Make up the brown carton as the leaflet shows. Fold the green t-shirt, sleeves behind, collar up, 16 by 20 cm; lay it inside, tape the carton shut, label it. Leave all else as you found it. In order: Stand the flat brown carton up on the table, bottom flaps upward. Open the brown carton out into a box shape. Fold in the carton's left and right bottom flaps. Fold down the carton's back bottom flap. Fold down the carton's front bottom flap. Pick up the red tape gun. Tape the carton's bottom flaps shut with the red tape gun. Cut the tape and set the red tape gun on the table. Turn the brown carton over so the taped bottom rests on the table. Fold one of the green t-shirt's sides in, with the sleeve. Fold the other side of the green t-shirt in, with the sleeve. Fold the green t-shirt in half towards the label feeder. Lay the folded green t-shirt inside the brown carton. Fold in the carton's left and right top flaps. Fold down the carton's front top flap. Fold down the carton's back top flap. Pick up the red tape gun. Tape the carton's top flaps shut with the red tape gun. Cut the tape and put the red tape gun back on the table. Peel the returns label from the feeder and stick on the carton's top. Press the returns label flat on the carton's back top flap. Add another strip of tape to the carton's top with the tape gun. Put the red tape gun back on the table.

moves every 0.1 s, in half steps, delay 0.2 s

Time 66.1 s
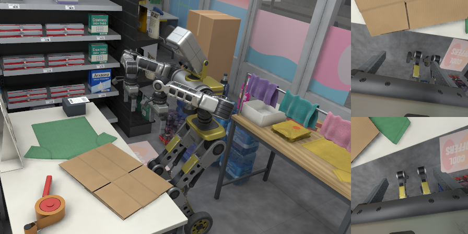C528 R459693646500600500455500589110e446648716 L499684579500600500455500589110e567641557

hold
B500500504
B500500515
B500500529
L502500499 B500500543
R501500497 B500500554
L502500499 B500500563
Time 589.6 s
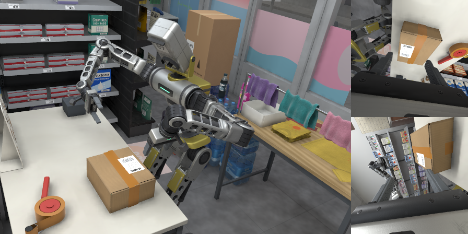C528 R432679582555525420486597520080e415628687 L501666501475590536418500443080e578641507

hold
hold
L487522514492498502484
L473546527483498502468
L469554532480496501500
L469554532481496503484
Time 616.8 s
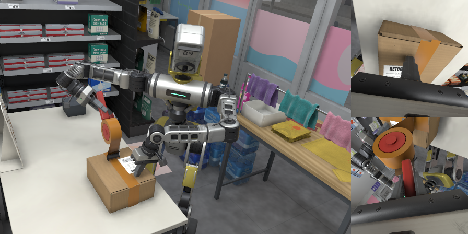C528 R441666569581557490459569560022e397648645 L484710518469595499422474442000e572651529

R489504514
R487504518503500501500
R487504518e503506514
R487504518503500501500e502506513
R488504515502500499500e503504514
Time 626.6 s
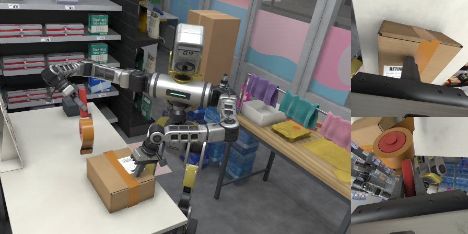C528 R415672580570571493465544583022e399648651 L484710518469595499422474442000e572651529

hold
hold
R495496489495498503500 L501502502
R489492479491496505500 L500494500
R485490472490496507500 L502486499
R484492470488494508500 L504478498
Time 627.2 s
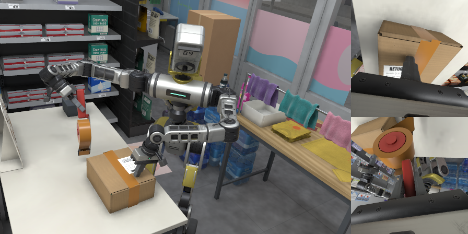C528 R414672578569572492464545582022e398648648 L484710518469595499422475442000e572651529

R484494465485492510500 L509472495
R484494461485490510500 L512468492
R483496459484490513500 L513466491
R483498457482490514500 L515464490500500500510
R484500465483490511500 L516470492500500500508
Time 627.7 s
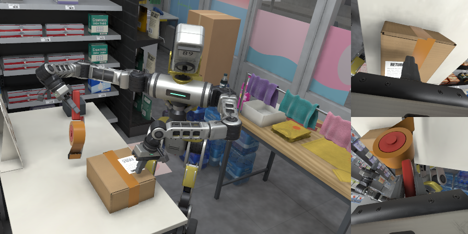C528 R409671568563577488454549574022e396647640 L486703517469595500422475442000e574647529

R490502471487492509500 L514476493500500500503
R492502475488494508500 L512480492
R492502475488494508500 L512480492500500500512
R491502473488494508500 L513480491
R491504473487492509500 L516478492500500500506
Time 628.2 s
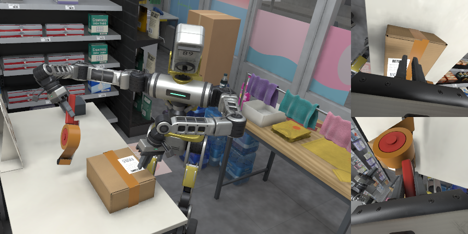C528 R406672559556581483443552563022e396647634 L489695514469595499422475442020e577644529

R491504473487492509500 L516480492
R491504473487494509500 L515480490500500500507
R490506471487494509500 L515480490
R491508473487492509500 L515480490500500500507
R492508471487492509500 L515482490
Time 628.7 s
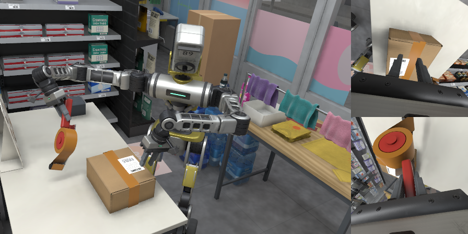C528 R403674552550584478434553553022e395648630 L494689512469595499423474442033e581641529

R490510471487492509500 L515482490500500500506
R492510471487492509500 L515482490
R493512472485492510500 L514484493500500500507
R493512472485492510500 L514484493
R492512471486492512500 L513484491500500500507
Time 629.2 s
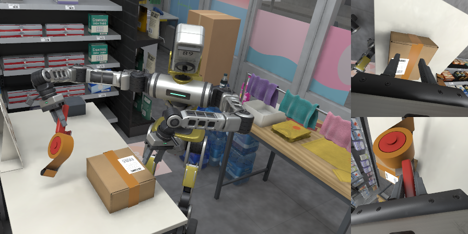C528 R401677544544586472426552542022e395648626 L498684509469595499422475442053e584640530

R492514471486492512500 L513486491
R493516472487492509500 L512490494500500500507
R493516472487492509500 L511490495
R493516470485492510500 L509490495500500500506
R493516470485492510500 L508492494
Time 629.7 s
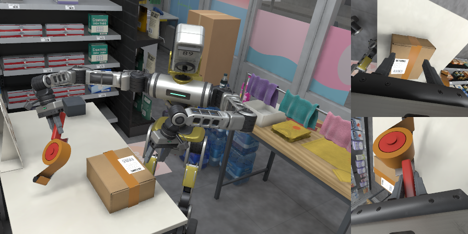C528 R399682536537586466418548530022e396649623 L501681507469595499422474442067e586638530

R494518471485492510500e501498493 L504494495500500500507e503500501
R493520472485492510500 L504494498e501490502
R494518471485492510500 L504496500
R495520473486492512500
R495520473486492512500
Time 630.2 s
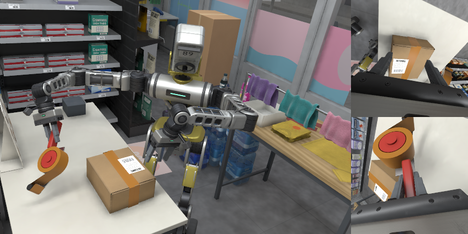C528 R397688527532585458411542518022e396650620 L503679506469595499422474442080e587637531

R495522473485492510500 L500500500
R495522473485492510500
R496522475485492510500
R498520474487492509500
R496522475487492509500
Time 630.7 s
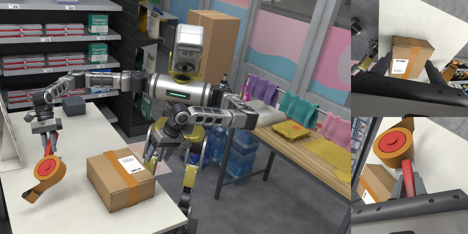C528 R396695520526583450406533506022e396652618 L503679506469595500422475442080e587637531

R496522475487492509500
R499522476487492509500
R499522476487494509500
R498522479487494509500
R498522479487492509500
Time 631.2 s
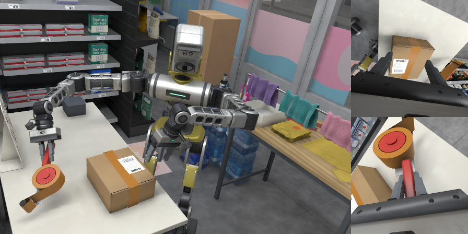C528 R395702513523579443403525495022e397655614 L503679506469595500422475442080e587637531

R500520478486492507500
R501520479488494506500
R500520482488494508500
R502520481487494509500
R501526475485492510500
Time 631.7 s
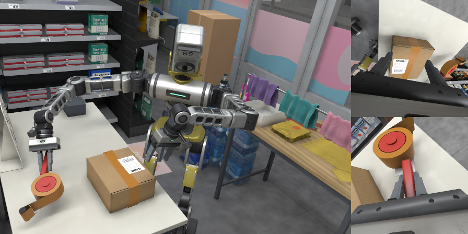C528 R395709507520575437402515487022e398659612 L503679506469595500422475442080e587637531

R501534470483490511500
R503536471483490511500e508518480
R504530478485492510500e507516487
R503514487490496507500
hold
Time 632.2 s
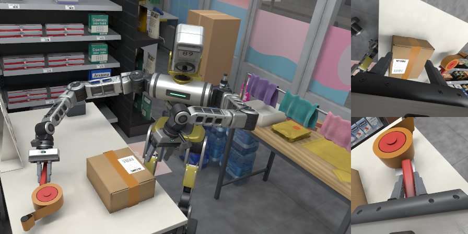C528 R395718500518568429403503477022e400664607 L503679506469595500422475442080e587637531

hold
hold
hold
hold
R502494499496500497500
L501498502
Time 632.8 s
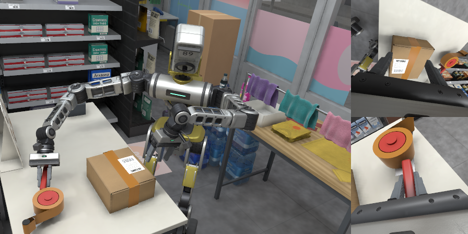C528 R395719499517568428403500476022e400665607 L503679506469595500422475442080e587637531

hold
hold
hold
R501504502495500498500
R501512502493500499500
R499518503493500499500
